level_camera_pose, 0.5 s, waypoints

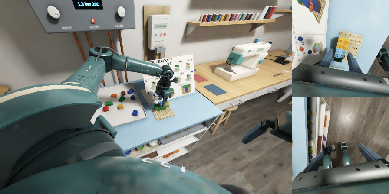R 348 290 91, 0 100 0, 73 0 -68, 110. L 104 445 448, 1 100 0, 31 0 -95, 46. Base. Head 43 42. Camera 1298, 0 67 74, 100 0 0
R587572273500600500573500432110 L526611362501600500531500405046 B500500500 E500500

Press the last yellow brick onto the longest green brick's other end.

L503607363500600500533500406046 E499500
